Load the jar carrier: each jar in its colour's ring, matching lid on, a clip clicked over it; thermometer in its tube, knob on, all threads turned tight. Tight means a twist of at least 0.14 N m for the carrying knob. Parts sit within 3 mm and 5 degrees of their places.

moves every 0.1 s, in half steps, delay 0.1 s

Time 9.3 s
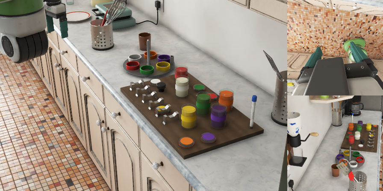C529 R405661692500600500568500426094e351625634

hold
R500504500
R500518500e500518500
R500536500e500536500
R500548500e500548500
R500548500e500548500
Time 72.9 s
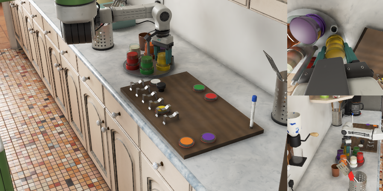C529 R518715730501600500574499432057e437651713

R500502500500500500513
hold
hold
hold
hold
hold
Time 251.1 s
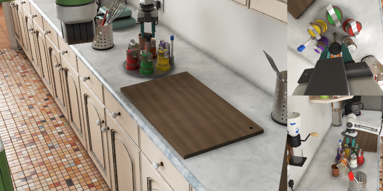C529 R502688743500600500400500507040e425641714

R501500498500606500500
R501500498500570500500
hold
hold
hold
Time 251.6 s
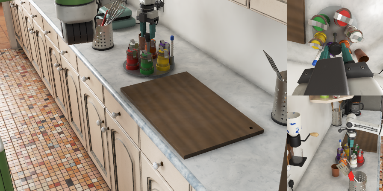C529 R502688743500600500421500561040e425641714

hold
R500500500500506500540
hold
hold
hold
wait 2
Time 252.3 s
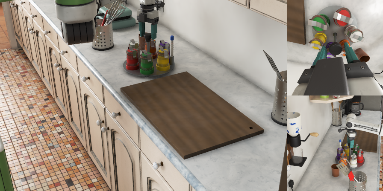C529 R502688743500600499422500563063e425641714

hold
hold
R501484498e504506500
R499458497e506502501
R490444480e494498499
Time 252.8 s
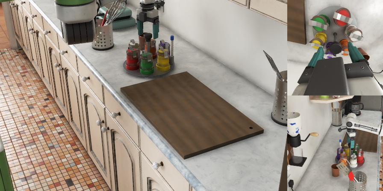C529 R502686743500600499423500563080e426641714

R472442448e469492496
R458456422e449496491
R450476407e435492486
R451494405e436490484
R456500416e443482485
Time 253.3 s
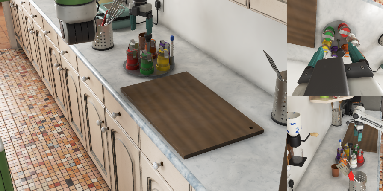C529 R493675726500600500423500563080e416640713

R470500439e459482489
R481500462e477482493
R490500480e488486497
hold
hold
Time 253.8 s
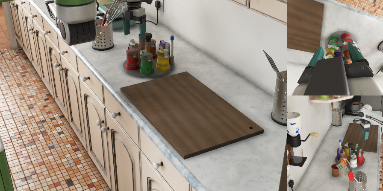C529 R487675714500600500423500563080e407635710

hold
hold
R500500500
hold
hold
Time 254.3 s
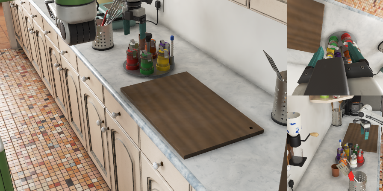C529 R487675714499600500423500563080e407635710

hold
hold
hold
hold
hold
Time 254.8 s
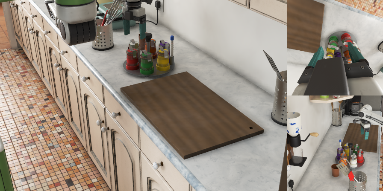C529 R487675714500600499423500563080e406635710

done
